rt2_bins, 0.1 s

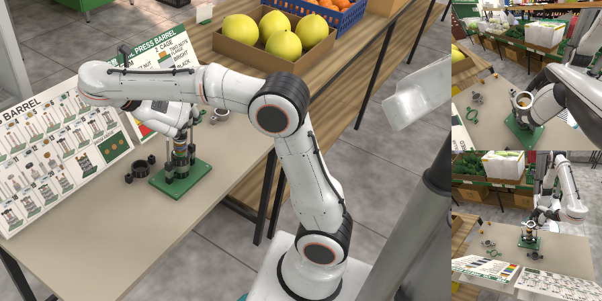R 528 -154 248, 12 -57 -82, -98 -22 1, 32, tips 20 28 176, 21 100 178, 9 64 89, -15 61 80, -31 59 72. Base. Camera 73 635 959, 27 -69 -67, -91 -41 6

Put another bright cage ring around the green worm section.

0 130 126 128 128 128 128 222 128 128 128 128 128 128 128 128 128 128 128 128 128 128 128 128 128 128
